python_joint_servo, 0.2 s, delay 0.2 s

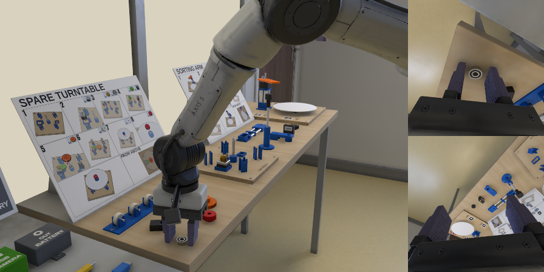R joints 115 -3 -94 63 -66 97 -113, 532 101 1175, 0 0 -100, 0 100 0, 94. L joints 12 111 -72 94 122 -35 -64, 187 715 818, 0 0 -100, 57 82 0, 36. Torso joints 286. Base. Camera -443 905 1217, 90 -34 -29, -36 -93 -1
right.servo_j([2.001, -0.052, -1.636, 1.104, -1.147, 1.686, -1.975])
right.gripper.move(0.094)
left.servo_j([0.214, 1.936, -1.257, 1.636, 2.121, -0.603, -1.125])
left.gripper.move(0.036)
torso.move(0.286)
base.move(0.000, 0.000, 0.000)

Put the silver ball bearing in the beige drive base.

left.servo_j([0.210, 1.928, -1.257, 1.634, 2.112, -0.596, -1.117])
left.gripper.move(0.009)
